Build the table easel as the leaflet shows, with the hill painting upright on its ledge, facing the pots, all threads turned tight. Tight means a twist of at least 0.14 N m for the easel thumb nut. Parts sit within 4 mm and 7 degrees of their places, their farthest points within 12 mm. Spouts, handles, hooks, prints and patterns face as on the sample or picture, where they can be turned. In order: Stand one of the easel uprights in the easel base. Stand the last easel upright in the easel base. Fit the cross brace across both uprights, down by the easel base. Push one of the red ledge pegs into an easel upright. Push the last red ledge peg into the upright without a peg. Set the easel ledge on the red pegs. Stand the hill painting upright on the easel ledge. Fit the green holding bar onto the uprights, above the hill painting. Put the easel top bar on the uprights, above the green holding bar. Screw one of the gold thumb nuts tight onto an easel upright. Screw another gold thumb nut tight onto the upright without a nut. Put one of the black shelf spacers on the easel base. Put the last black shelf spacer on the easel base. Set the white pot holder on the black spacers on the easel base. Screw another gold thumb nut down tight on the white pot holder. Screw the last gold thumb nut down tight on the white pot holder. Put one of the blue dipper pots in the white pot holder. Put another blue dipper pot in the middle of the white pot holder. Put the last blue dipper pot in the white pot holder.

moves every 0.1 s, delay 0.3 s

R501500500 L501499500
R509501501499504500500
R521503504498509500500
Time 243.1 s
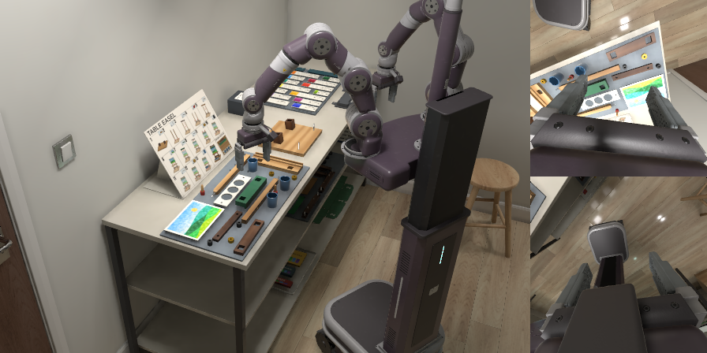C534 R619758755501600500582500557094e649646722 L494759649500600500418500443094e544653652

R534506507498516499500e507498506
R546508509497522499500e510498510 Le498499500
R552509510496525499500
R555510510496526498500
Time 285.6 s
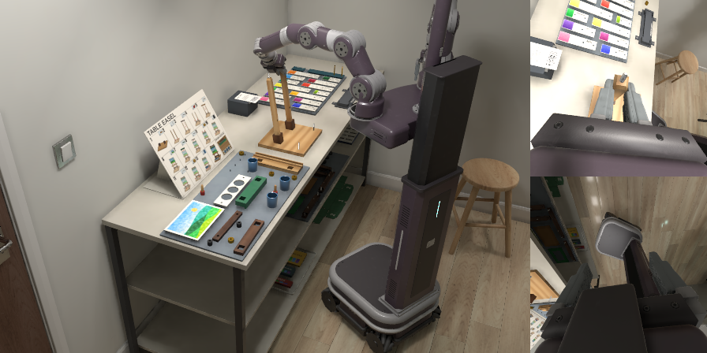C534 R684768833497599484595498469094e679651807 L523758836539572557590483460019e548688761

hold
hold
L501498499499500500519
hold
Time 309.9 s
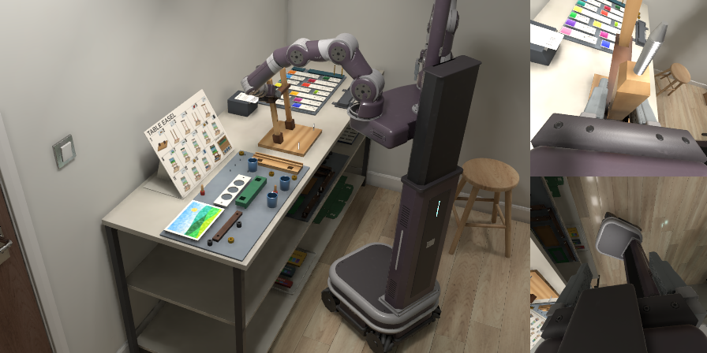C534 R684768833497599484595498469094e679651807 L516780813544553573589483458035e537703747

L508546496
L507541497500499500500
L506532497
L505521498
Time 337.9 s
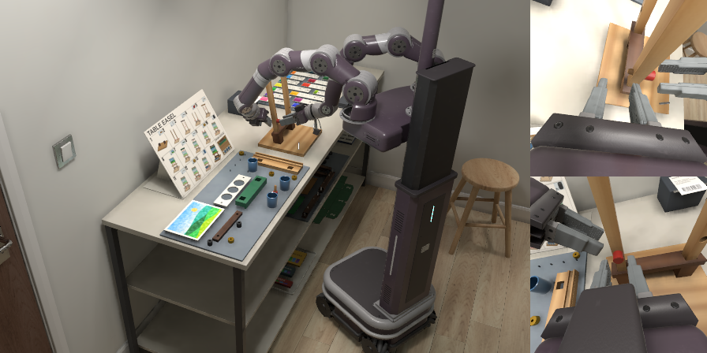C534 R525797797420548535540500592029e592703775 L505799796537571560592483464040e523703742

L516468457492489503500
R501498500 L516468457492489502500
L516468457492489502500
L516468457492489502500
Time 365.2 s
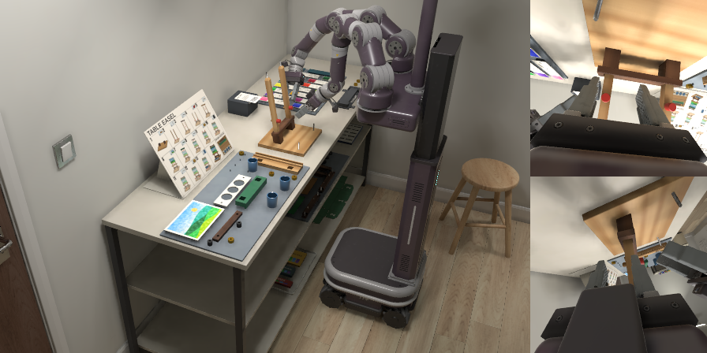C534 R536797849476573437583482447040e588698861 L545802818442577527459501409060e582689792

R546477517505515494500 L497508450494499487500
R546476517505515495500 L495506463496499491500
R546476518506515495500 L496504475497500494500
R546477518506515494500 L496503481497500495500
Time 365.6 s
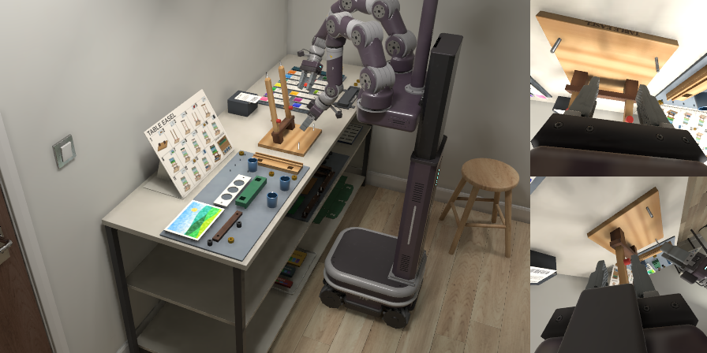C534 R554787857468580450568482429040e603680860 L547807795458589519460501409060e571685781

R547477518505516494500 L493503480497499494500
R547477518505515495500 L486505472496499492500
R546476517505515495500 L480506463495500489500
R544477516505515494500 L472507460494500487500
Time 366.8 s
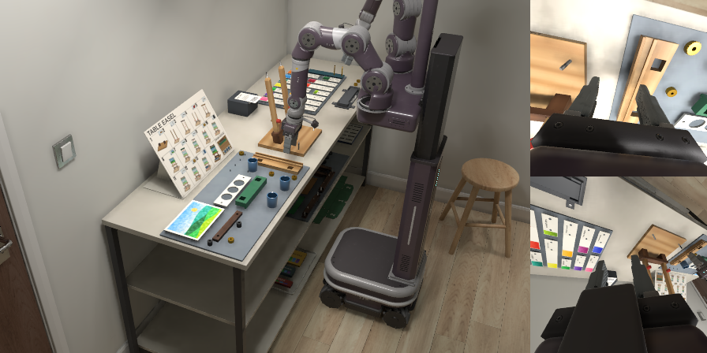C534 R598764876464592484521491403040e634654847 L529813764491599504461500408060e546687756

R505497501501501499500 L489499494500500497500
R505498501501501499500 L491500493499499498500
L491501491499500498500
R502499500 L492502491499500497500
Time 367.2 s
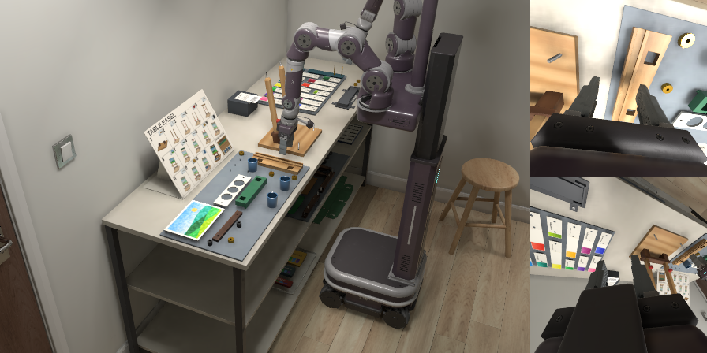C534 R599763876464592485518492402040e635654846 L524814761494600502461499408060e542688754

L491501493499500497500
L493501495499500498500
hold
R501499499
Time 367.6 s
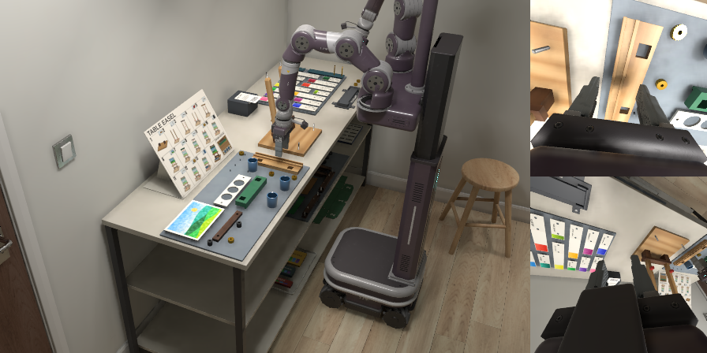C534 R600763877464592486518492402040e635653846 L520814758499600501461500408060e539689751

hold
L501499499500500500481
L499500503
L496502509500501500500
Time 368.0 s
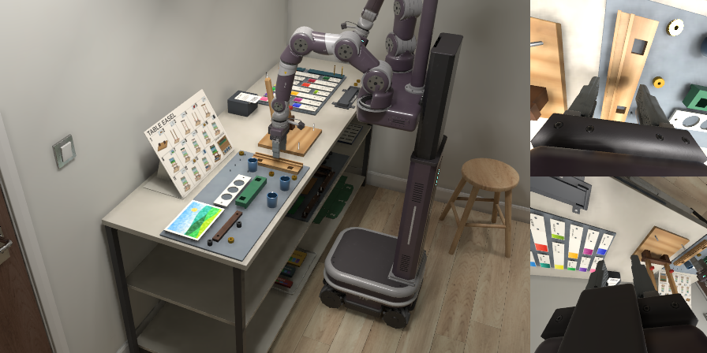C534 R600763877464592486518492402040e636653846 L519815757500600500461500408060e539690751

L496505510500502500500
L499507505
L500510501
L500514500
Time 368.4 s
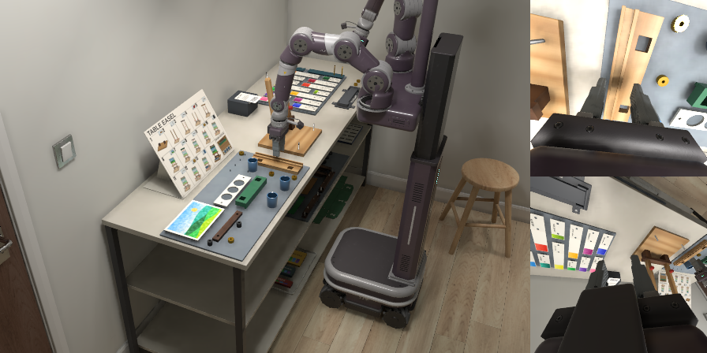C534 R600763877464592486518492402040e635653846 L518816760500600500460500408041e539692753

L501517499
L501517499
L501512499
hold
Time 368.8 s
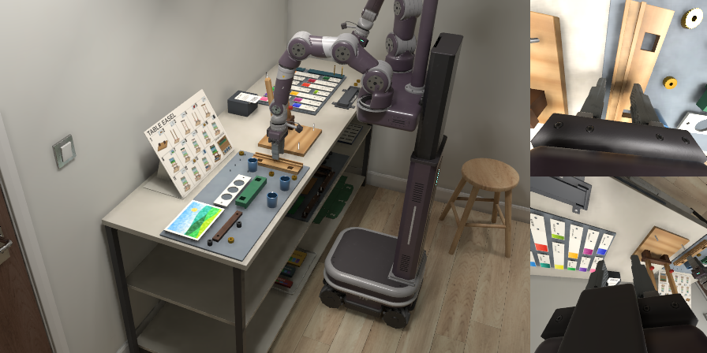C534 R600763877464592486518492402040e636653846 L517822760500600500459500409041e537697754

L501500500500500501460
hold
hold
L501500499
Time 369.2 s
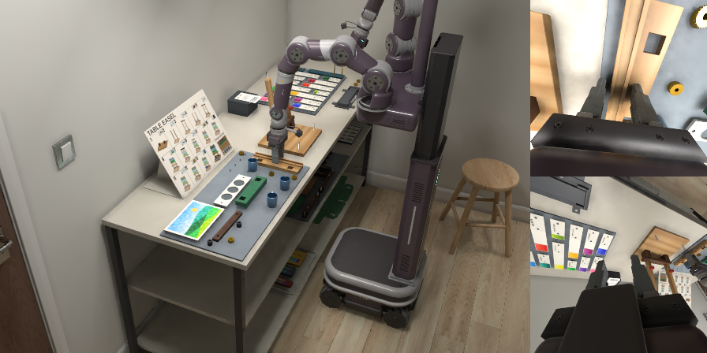C534 R600763877464592486518492402040e635653846 L517825760500600500459500409023e536700754

hold
L501495499
L501488499
L500481499
L501478499
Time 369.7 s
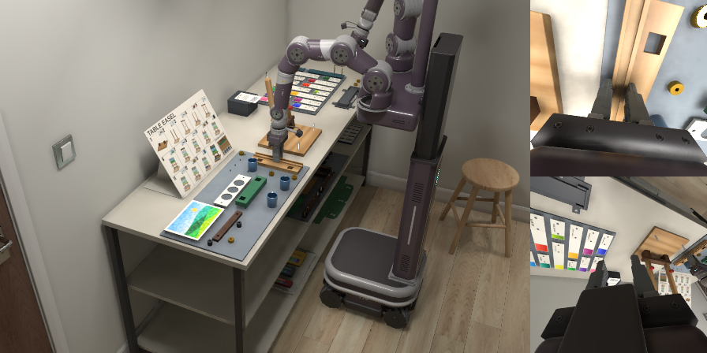C534 R600763877464592486518492402040e635653846 L518825760500600500459500409023e537700754

L501479500
L501483500
L500489500
hold
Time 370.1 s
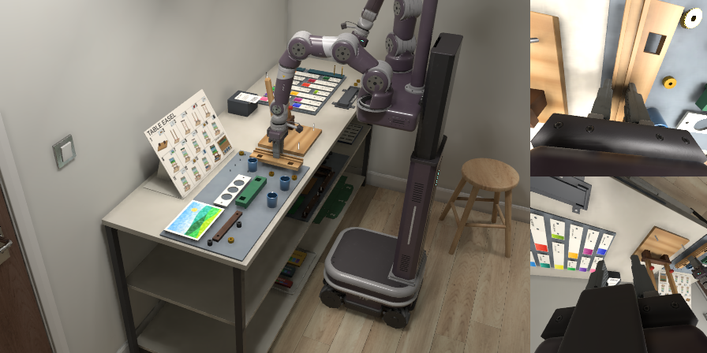C534 R600763877464592486518492402040e636653846 L517817760499600500459500409023e539692753

hold
L502499498
L510498495
L520498491
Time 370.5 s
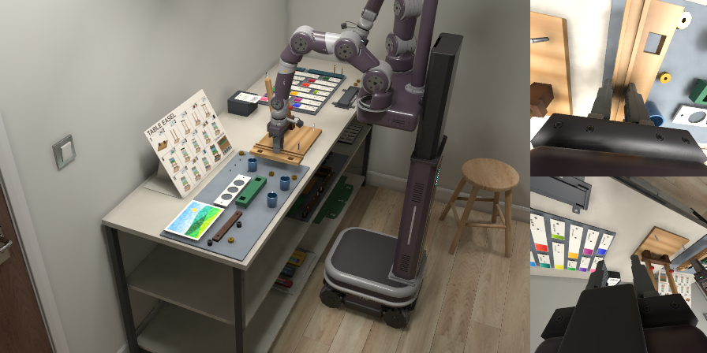C534 R600763877464592486518492402040e635653846 L517814760500600500459500409023e539690753

L529499488
L532499486500500499500
L528499487
L520499491
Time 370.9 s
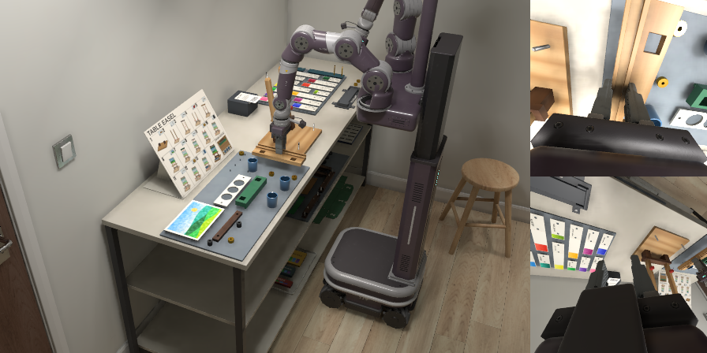C534 R600763877464592486518492402040e636653846 L523814758499600500459500409023e541688752

L511500495
hold
hold
hold
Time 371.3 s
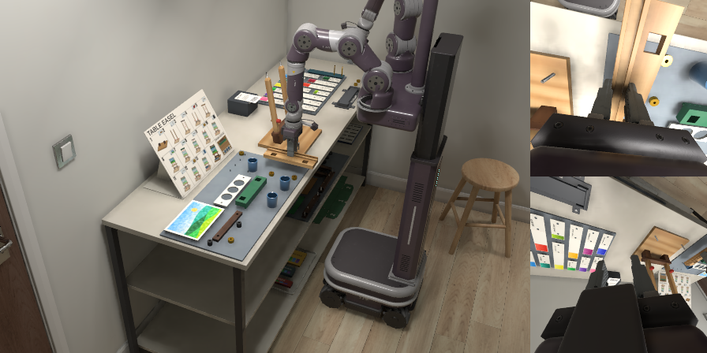C534 R600763877464592486518492402040e635653846 L533814753500600500459500409023e542687750

R501498499 L500497500
R501493499e500494500 L501492500e503493500
R501487499e500487501 L501486499e502487500
R501481500e500482500 L501481499e501482500
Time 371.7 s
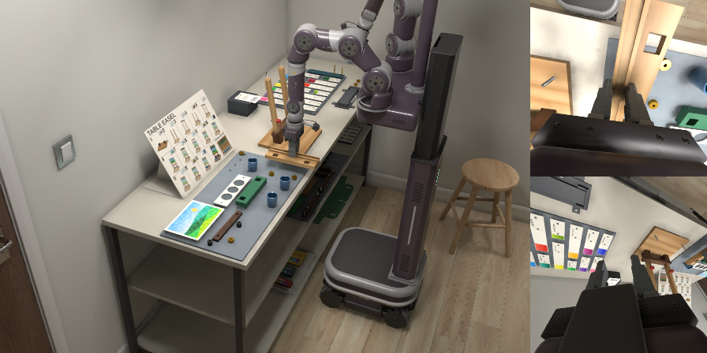C534 R600763877464592486518492402040e636653846 L533814753500600500459500409023e542687750

R501476500e501479497 L500476500e502477500
R501475499e501479497 L500475500e502476500
R501477499e500479499 L501477499e500478500
R501480499e500480501 L501479499e499480500
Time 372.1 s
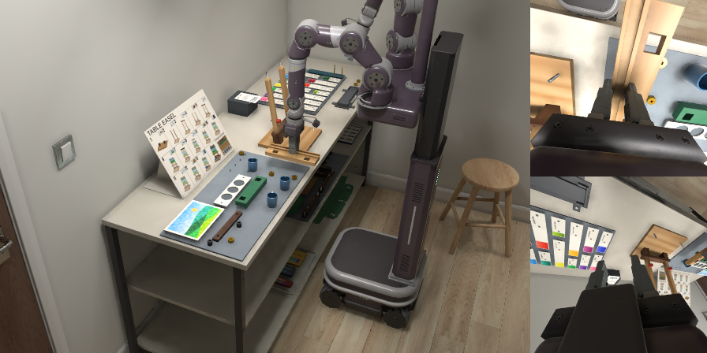C534 R600757877464592486518492402040e636646845 L534808753500600500459500409023e543679750

R501480499e500480501 L500479500e500480500
R501479499e500480500 L500479500e501479500
R501480499e500480501 L501480499e500480500
R501480499e500480501 L501479499e500480500
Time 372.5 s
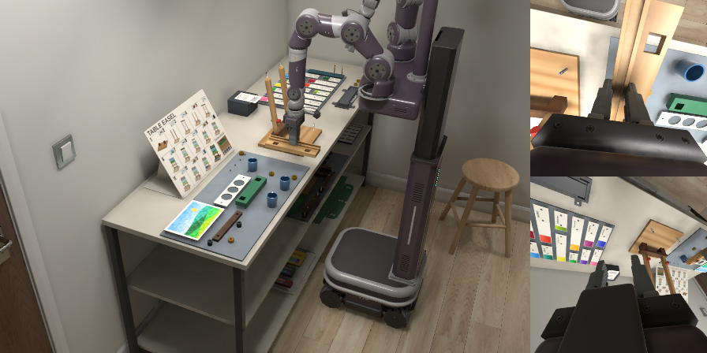C534 R600747877464592486518492402040e636637845 L533798753500600500459500409023e543670750

R501479499e500480501 L501479499e500480500
R501478500e500479500 L501478499e500479500
R501478500e500480500 L501478499e500479500
R501479499e500480501 L500479500e500480500
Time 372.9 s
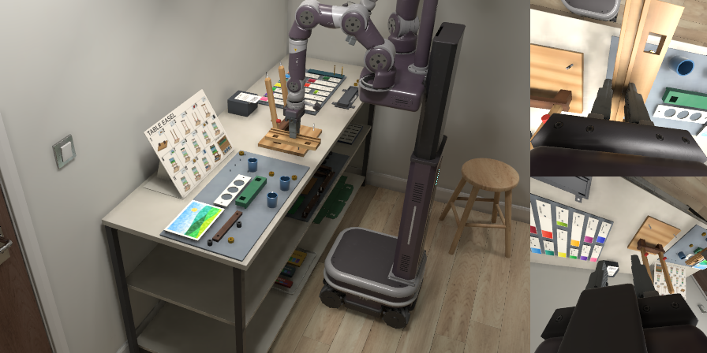C534 R600738877464592486518492402040e636628845 L533789753500600500459500409023e543661750

R501480499e500480501 L501480500e500481501
R501481499e500481502 L501481499e500481500
R501485499e499483503 L501484499e499485500
R501491499e499490503 L501490499e499491500
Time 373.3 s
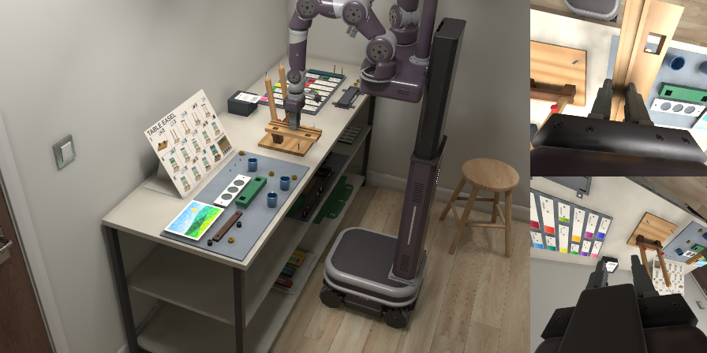C534 R600729877464592486518492402040e636619845 L533780753500600500459500409023e543652750

Le498497500
hold
hold
R502499499
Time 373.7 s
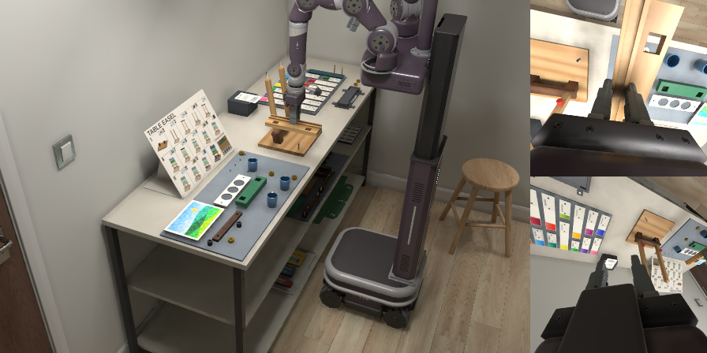C534 R600724877464592486518492402040e635615846 L533775753500600500459500409023e542648750

hold
B499500497
B496501488
L501499500 B492503476
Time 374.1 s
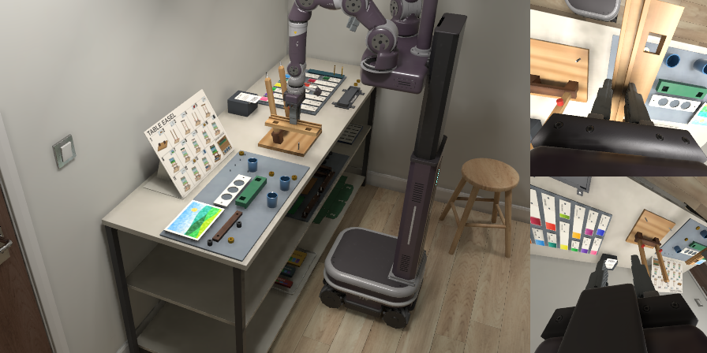C534 R600724877464592486518492402040e635615846 L533775753500600500459500409023e542648750

B488506463
B485507452
B482508442
B479509434
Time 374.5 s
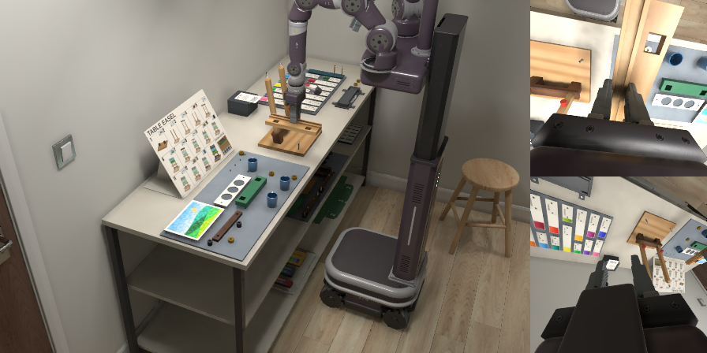C534 R607725877464592488513492401040e643615844 L534776757501600500455500411023e544648754

B477511427
B476511424
B476511423
B477511424
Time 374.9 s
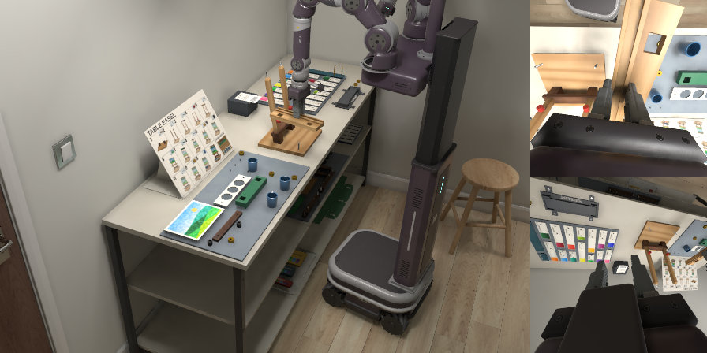C534 R629724875462592494497492400040e657615838 L539775767500600500442500419023e547648762

B478511427
B479510433
B481509441
B484507450
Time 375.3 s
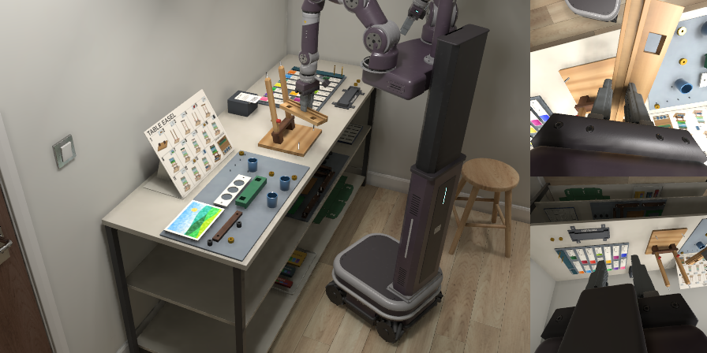C534 R664724864462592504472492404040e684615819 L549775783500600500423500436023e557648778

B488505461
B492503473
B495502486
B498502493
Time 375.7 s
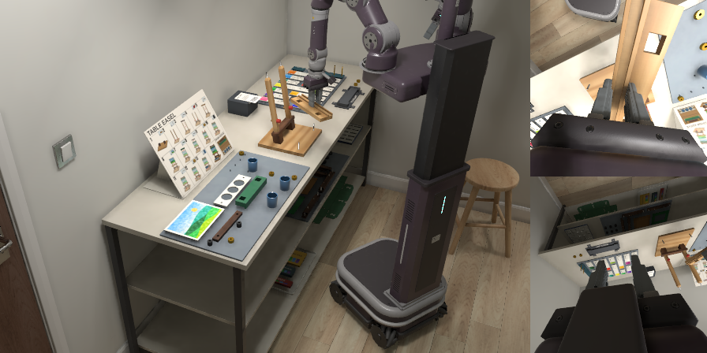C534 R685724852463592510456492410040e696615806 L558775791500600500413500450023e564648784

B500504488
B500508475
B499513461
B498517450
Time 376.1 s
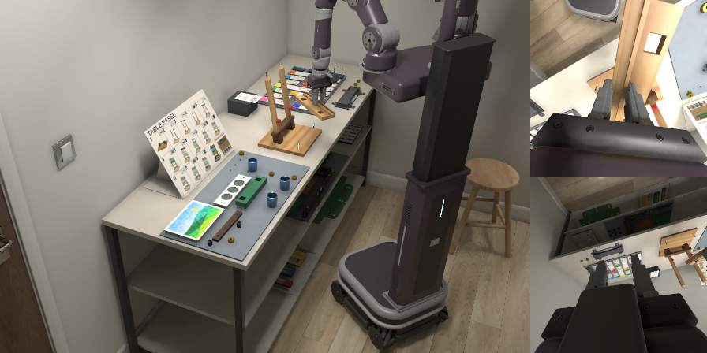C534 R689724849463592512453492412040e698615802 L560775794500600500411500454023e565648786

B498520440
B498523433
B498525427
B498526424
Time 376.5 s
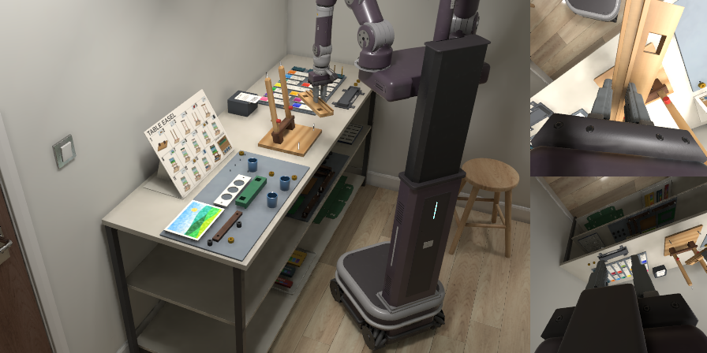C534 R696725842465592515444492418040e700615795 L562775801500600499407500463023e566648792

B498525424
B498525426
B498524430
B499522436
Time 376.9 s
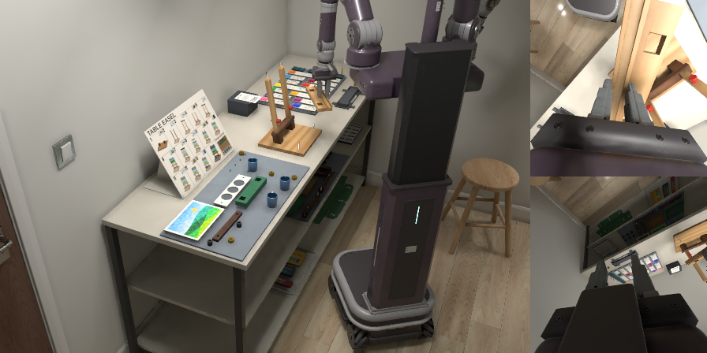C534 R707724825469592522428492431040e701615779 L568775813500600500401500484023e570648804

B499518445
B499515455
B499511466
B499507479
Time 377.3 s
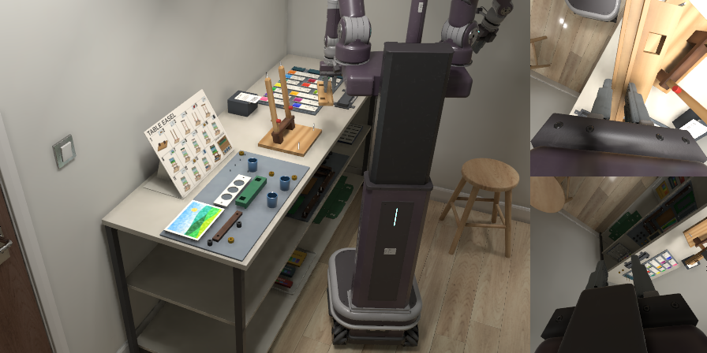C534 R715724805475592529414492450040e699615760 L577775826500600500400500507023e578648817

hold
hold
hold
hold
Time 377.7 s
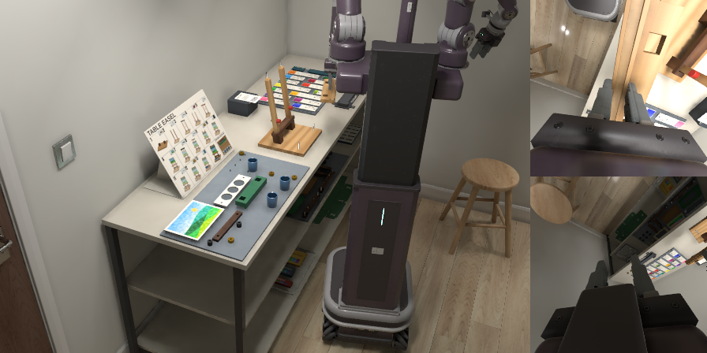C534 R717724797478592531410492458040e697615755 L581775830500600499401500516023e580648821

hold
hold
Re500499500 L491492496500501499500e492494489
L483484493500503498500
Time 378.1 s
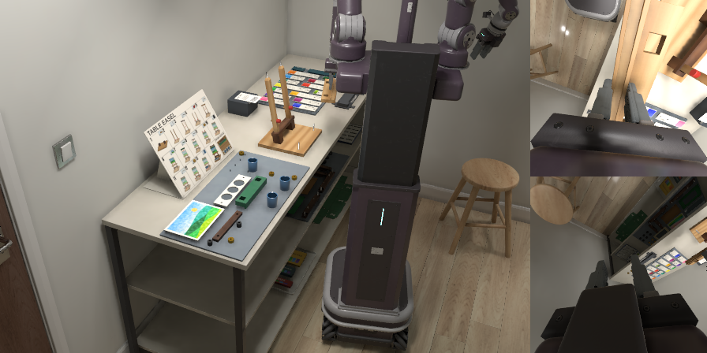C534 R718724797477592531410492458040e697615755 L581775830500600500401500516023e580648820

L476475490499504497500
L470470488499505496500
L465468486499506496500
L464467486498506496500
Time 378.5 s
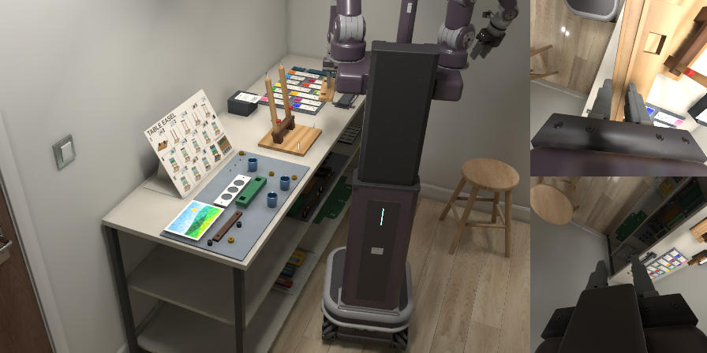C534 R718724797477592531410492458040e697614755 L577771829501600499402501519023e574643813

L464467487498506497500
L464467486498506497500
L464466486498506497500
L465466486498505497500
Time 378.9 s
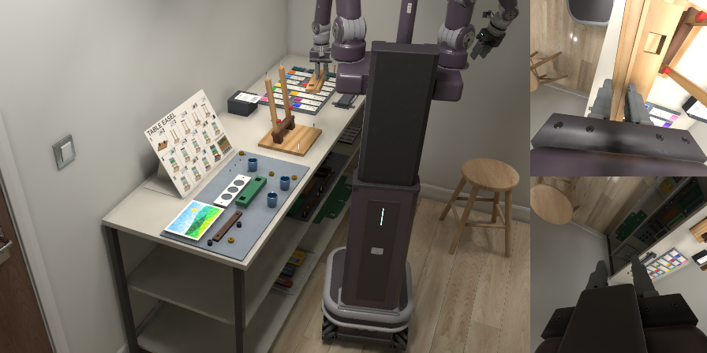C534 R717724797477592531410492458040e697615756 L562757824508600498404508527023e563632801

L466468487498505497500
L469471488498505497500
L475476491499504498500
L483483493499503499500
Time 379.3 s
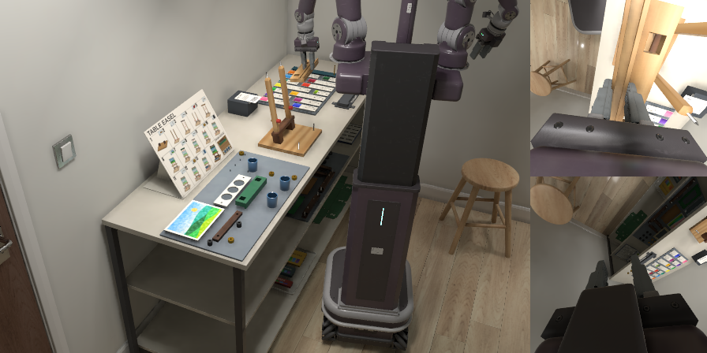C534 R717724797477592531410492458040e697614756 L547743818513599495407514534023e556624791

L491491496
hold
hold
hold
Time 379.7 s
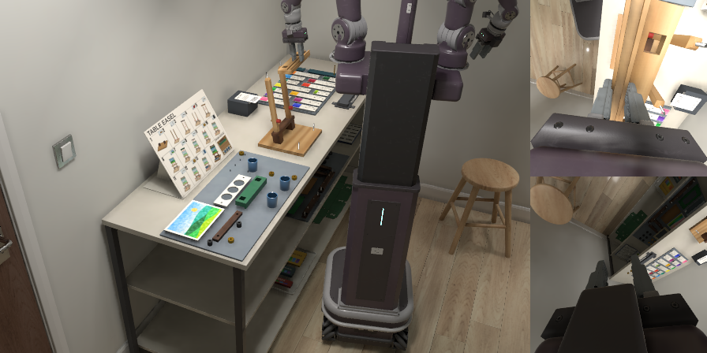C534 R717724797477592531410492458040e697614756 L538734815516598493410517539023e553621787

hold
L490502502
L479504505500501499500
L472506507
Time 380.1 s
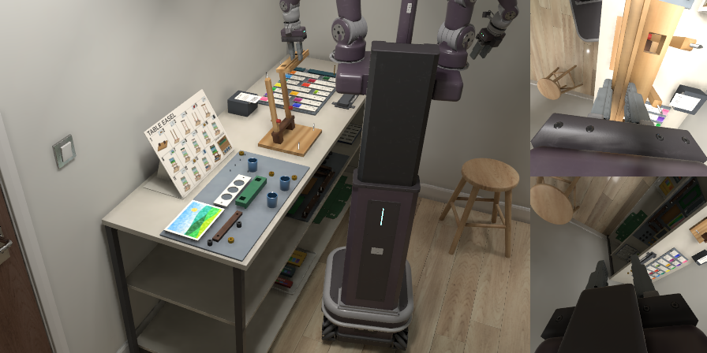C534 R717724797477592531410492458040e697614756 L537734815516598493410517539023e553621787

L470506508501501500500
L471506508501501500500
L474507507501501500500
L484510504
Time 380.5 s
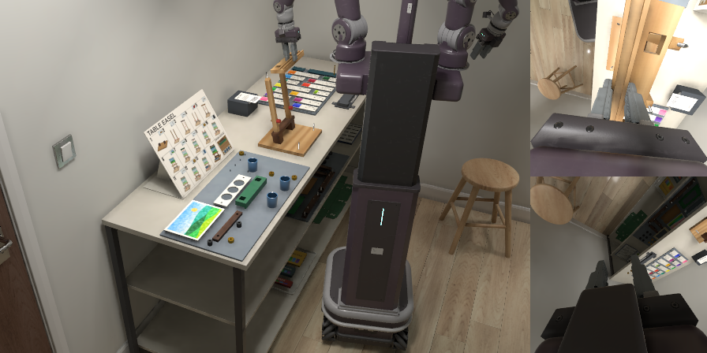C534 R717724797477592531410492458040e697614756 L528737818517598493410519540023e546626790

L495513501
L501513499
L503511498
L503510498
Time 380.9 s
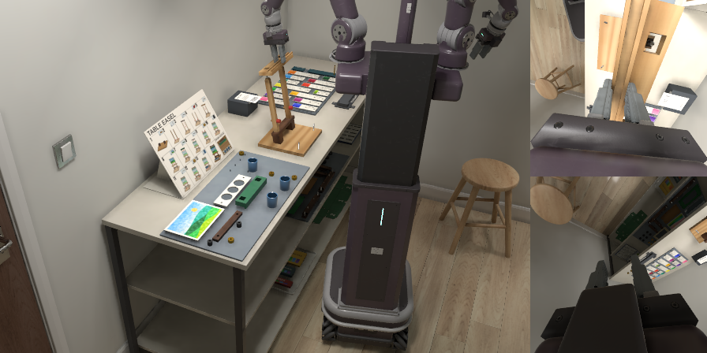C534 R717724797477592531410492458040e697614756 L519740820518598493411519541023e541630792

L503510498
L503512498
L503515498
L505524498
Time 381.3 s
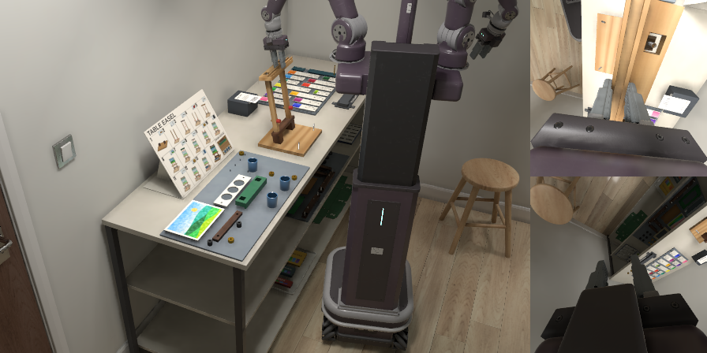C534 R717724797477592531410492458040e697614756 L520746820518598493411519541023e539634794

L507534497
L508542497
L509547496
L509548496
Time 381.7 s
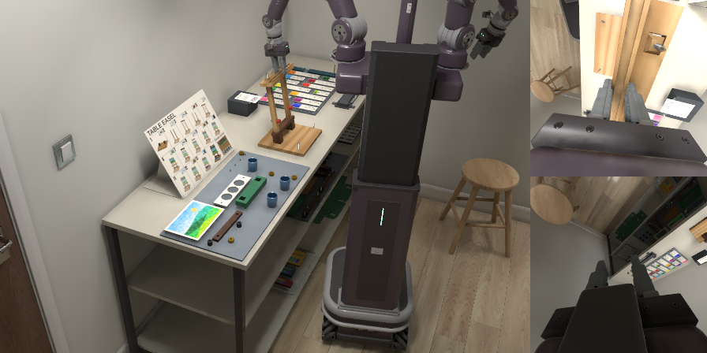C534 R717724797477592531410492458040e697614756 L522756819518598493411519541023e537641797

L508547496
L508542496
L507535497500499500500
L505525498
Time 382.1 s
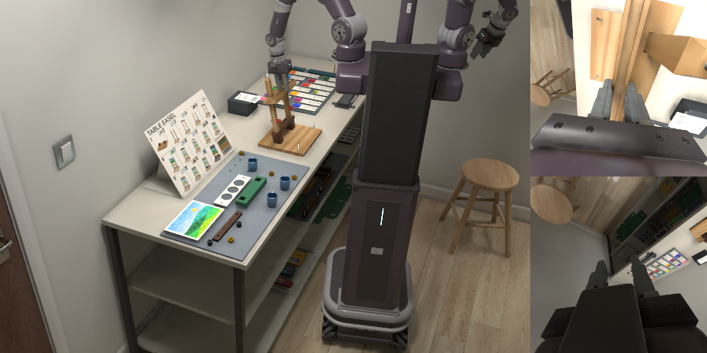C534 R717724797477592531410492458040e697614756 L525776818518598493411519541023e533657802

L503516498
L503511498
L503508499
L502504499
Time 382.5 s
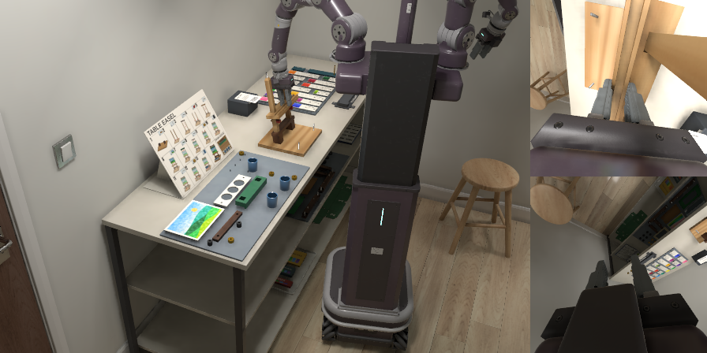C534 R717724797477592531410492458040e697614756 L528791817518598493411520540023e532668804

hold
hold
hold
L500499500500500500500
